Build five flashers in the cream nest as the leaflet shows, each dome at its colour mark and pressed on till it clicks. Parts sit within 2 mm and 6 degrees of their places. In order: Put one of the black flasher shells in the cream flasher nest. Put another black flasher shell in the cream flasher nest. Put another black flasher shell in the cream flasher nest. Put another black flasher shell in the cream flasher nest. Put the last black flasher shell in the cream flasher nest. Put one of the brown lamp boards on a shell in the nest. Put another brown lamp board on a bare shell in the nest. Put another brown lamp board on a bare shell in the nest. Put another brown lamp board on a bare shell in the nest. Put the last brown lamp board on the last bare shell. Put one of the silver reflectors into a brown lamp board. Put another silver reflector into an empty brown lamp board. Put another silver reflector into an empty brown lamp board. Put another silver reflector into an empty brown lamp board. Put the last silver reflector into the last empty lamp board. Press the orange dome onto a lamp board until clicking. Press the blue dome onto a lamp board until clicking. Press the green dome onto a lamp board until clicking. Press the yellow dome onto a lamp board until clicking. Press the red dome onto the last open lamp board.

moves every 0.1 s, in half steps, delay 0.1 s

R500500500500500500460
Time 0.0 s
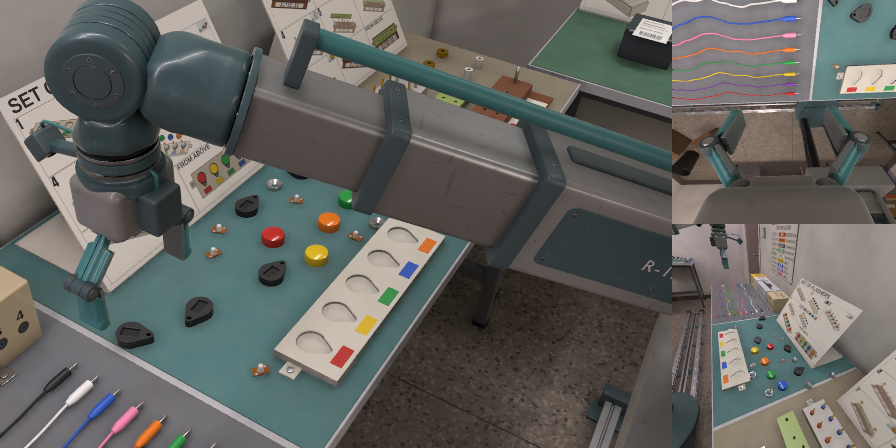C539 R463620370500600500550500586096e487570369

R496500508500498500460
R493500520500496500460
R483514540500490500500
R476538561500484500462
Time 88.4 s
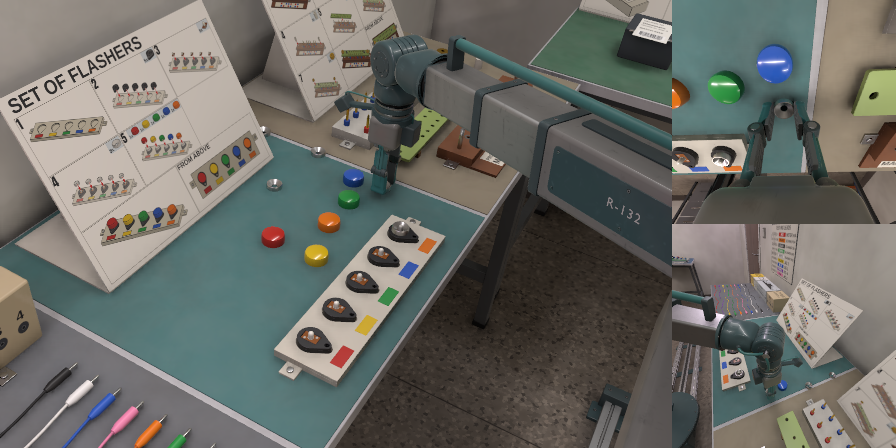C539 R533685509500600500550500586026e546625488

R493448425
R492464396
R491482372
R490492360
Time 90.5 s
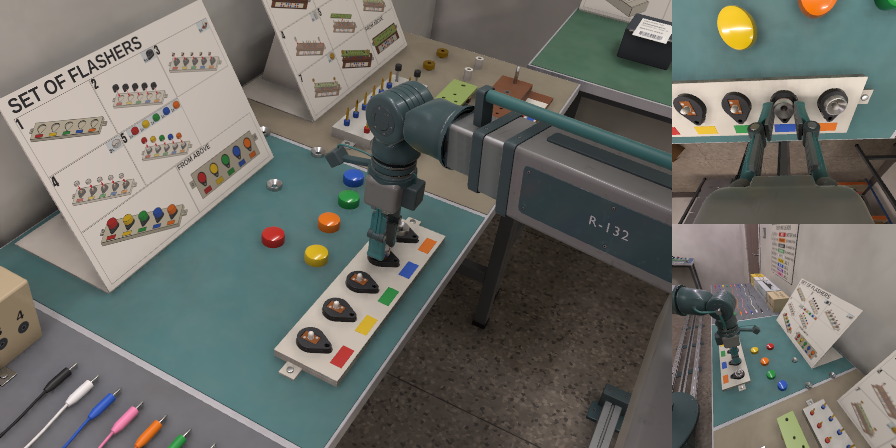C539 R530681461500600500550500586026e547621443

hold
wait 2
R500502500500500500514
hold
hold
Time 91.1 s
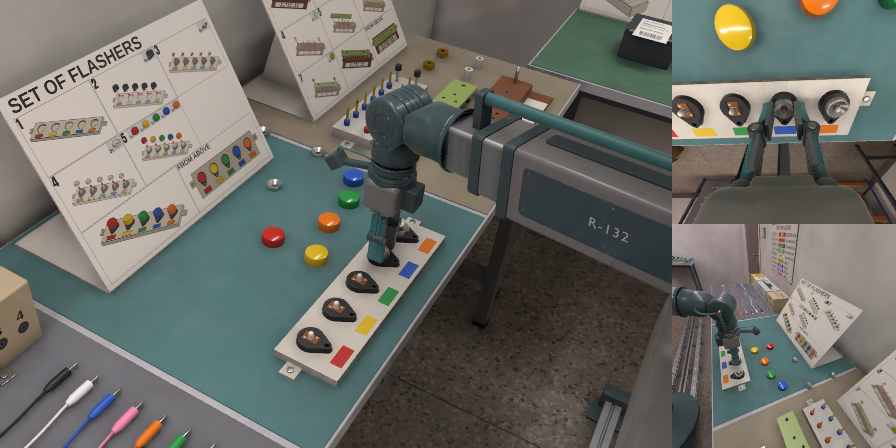C539 R530682461500600500550500586026e547622443

hold
hold
hold
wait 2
R500486500
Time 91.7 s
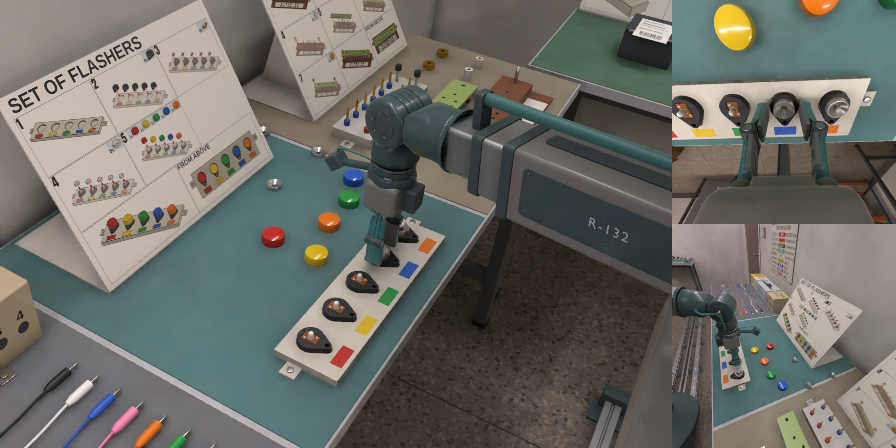C539 R530683461500600500550500586040e547622443

R500474503500502500500
R494468519500508500500
R486474541500518500500
R472484576500532500500
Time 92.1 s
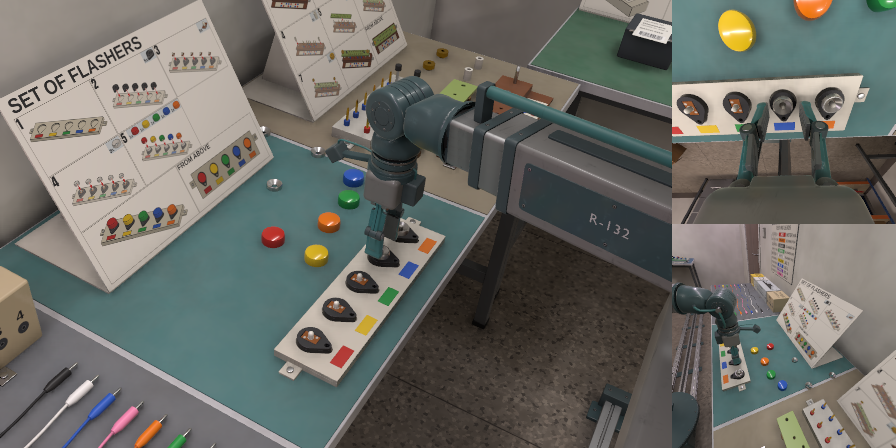C539 R529679462500600500552500585040e547620443

R462492606500544500500
R456498631500552500500
R451500645500558500500
R450500650500560500500
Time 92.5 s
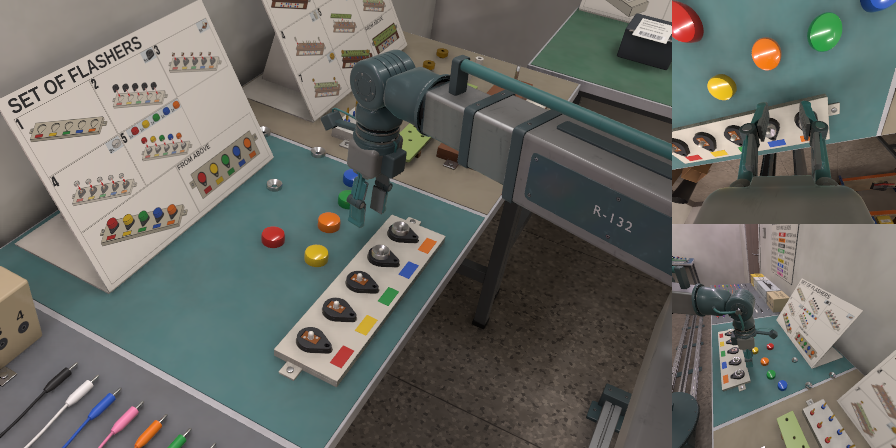C539 R523677479500600500571500571040e541619457

R449500651500560500500
R450500650500560500500
R450500650502562499500
R450500650502562499500
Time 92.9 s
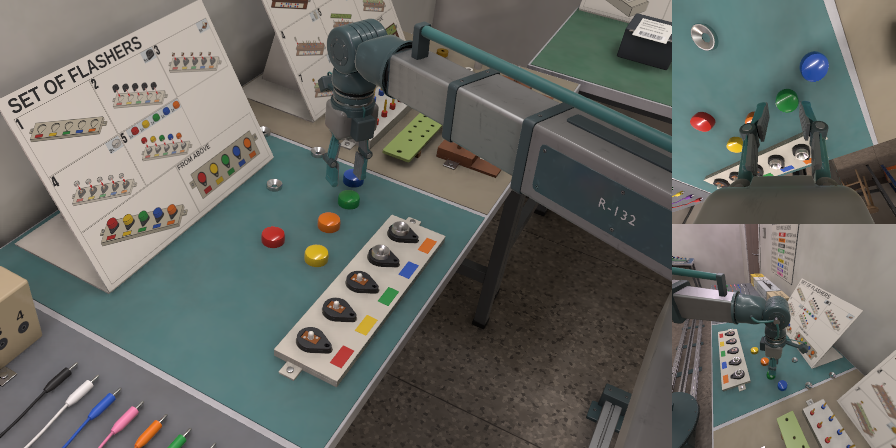C539 R515677503500600499590500543040e531619481

R451502647502560499500
R454512632500552500500
R462522609501544502500
R475526576501532502500
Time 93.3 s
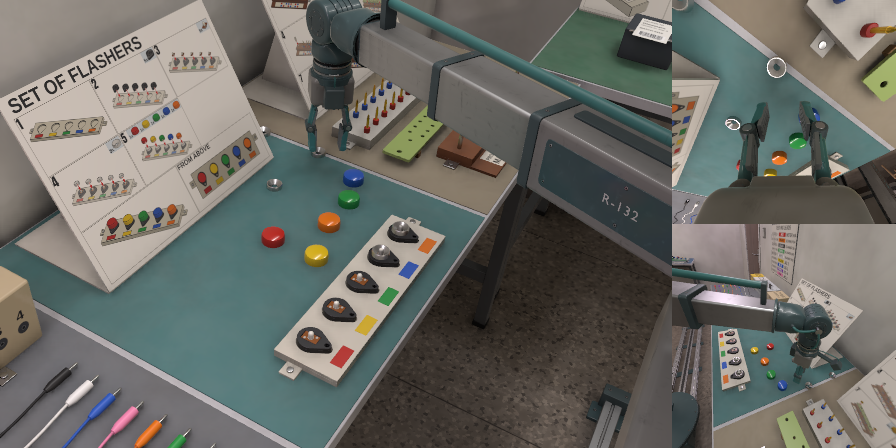C539 R507678526500600499599500511040e522619504

R483522548501520502500
hold
R496504511500504500500
hold
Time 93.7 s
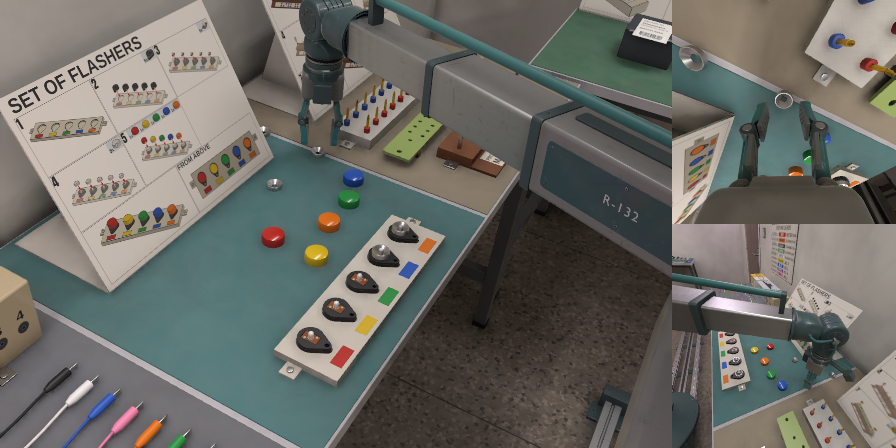C539 R505682535500600500600500500040e519623514

R500500500
hold
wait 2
R500510500
R500520500
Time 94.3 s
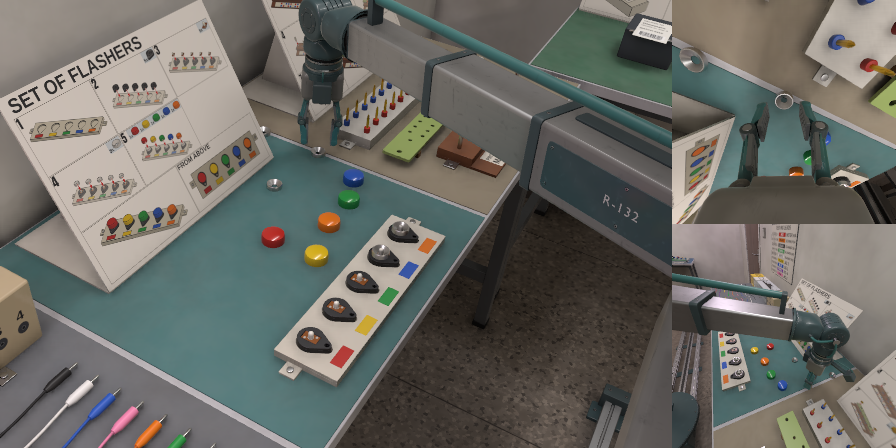C539 R505682535500600500600500499040e518623514

R500528500
R498530501
R500524500
R500518500
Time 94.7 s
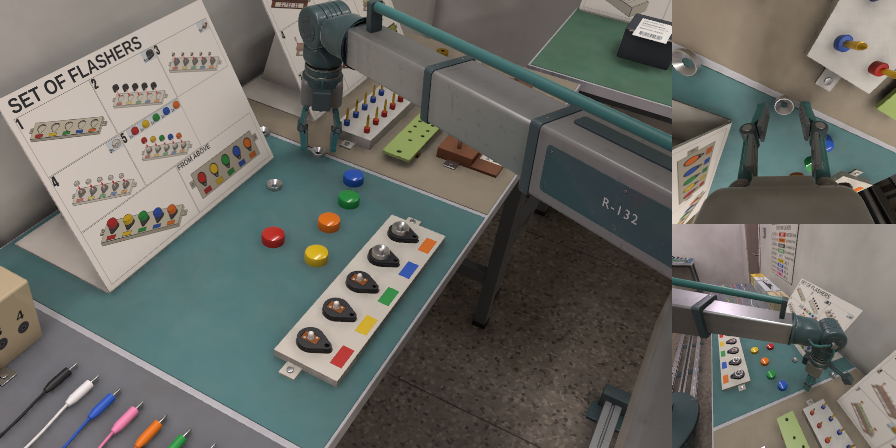C539 R504686535500600500600500499040e518626514

hold
hold
hold
R500500500500500500476
hold
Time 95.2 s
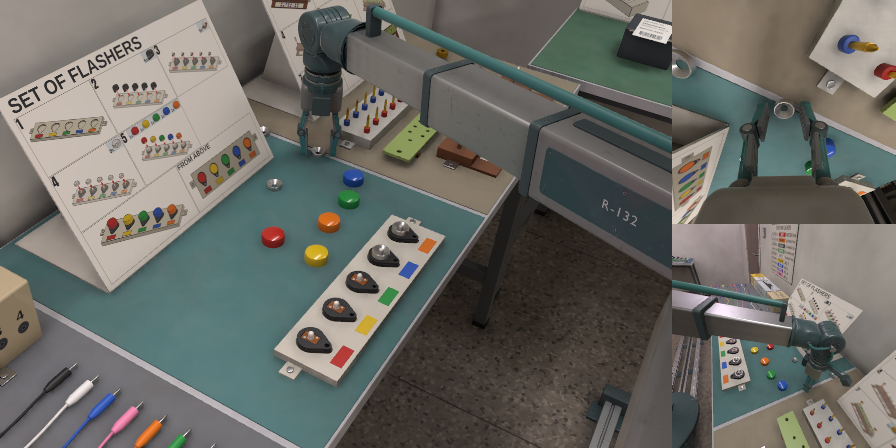C539 R505687535500600500600500499040e518628514

hold
hold
hold
hold
